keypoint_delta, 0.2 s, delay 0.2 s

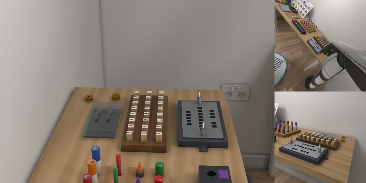R 532 330 1191, 0 100 0, -96 0 -29, 136, tips 21 -15 175, 30 148 177, 6 149 178, -18 150 173, -40 147 146. Base. Camera 642, -1 44 90, 100 2 0

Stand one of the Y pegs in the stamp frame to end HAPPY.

R500500500481499495518499506i494500500m501437479r501441491l502469509
